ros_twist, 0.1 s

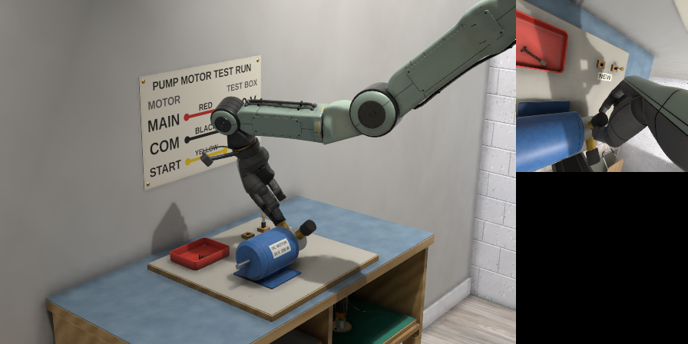R 616 -9 119, -68 18 -71, 36 -76 -54, 17, tips 17 32 148, 21 82 149, 8 54 83, -13 49 75. Base. Camera -62 1484 751, 42 -86 -30, -90 -44 0

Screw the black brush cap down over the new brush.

twist: {linear: {x: 0.000, y: 0.000, z: 0.000}, angular: {x: 0.00, y: 0.00, z: 0.00}}
gripper: {position: 0.010}
thumb: {thumb_x: -0.061, thumb_y: 0.040, thumb_z: 0.000}
index: {index_x: 0.059, index_y: -0.046, index_z: 0.000}
middle: {middle_x: 0.000, middle_y: 0.000, middle_z: 0.000}
ring: {ring_x: 0.000, ring_y: 0.000, ring_z: 0.000}
cmd_vel: {linear: {x: 0.000, y: 0.000}, angular: {z: 0.00}}
